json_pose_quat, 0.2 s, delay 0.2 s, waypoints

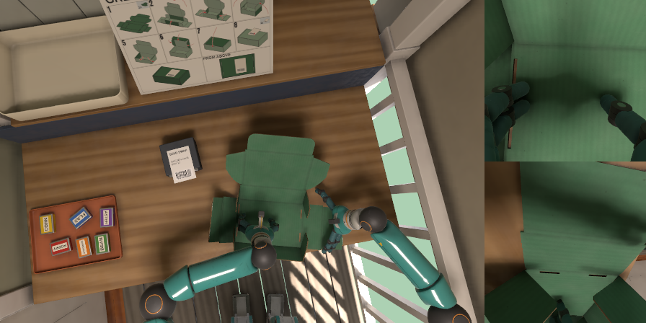R 573 -166 31, -5 38 -92, -99 -12 1, 126, tips 0 -101 126, 12 103 128, -12 102 128. L 573 51 22, 36 2 -93, -8 -100 -5, 80, tips 0 49 146, 12 -48 147, -12 -49 147. Base. Camera 624 115 1089, 14 -1 -99, 0 -100 1
{"right": {"position": [0.573, -0.166, 0.031], "rotation": [0.128, -0.733, 0.651, 0.150], "gripper": 0.126, "thumb": [0.000, -0.101, 0.126], "index": [0.012, 0.103, 0.128], "middle": [-0.012, 0.102, 0.128]}, "left": {"position": [0.573, 0.051, 0.022], "rotation": [0.016, -0.982, 0.043, -0.184], "gripper": 0.080, "thumb": [0.000, 0.049, 0.146], "index": [0.012, -0.048, 0.147], "middle": [-0.012, -0.049, 0.147]}, "base": [0.000, 0.000, 0.000]}

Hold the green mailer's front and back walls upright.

{"right": {"position": [0.577, -0.149, 0.016], "rotation": [0.160, -0.727, 0.637, 0.202], "thumb": [0.000, -0.102, 0.126], "index": [0.012, 0.102, 0.129], "middle": [-0.012, 0.103, 0.128]}, "left": {"position": [0.572, 0.054, 0.009], "rotation": [0.015, -0.983, 0.043, -0.180], "gripper": 0.083, "thumb": [0.000, 0.051, 0.146], "middle": [-0.012, -0.049, 0.148]}}
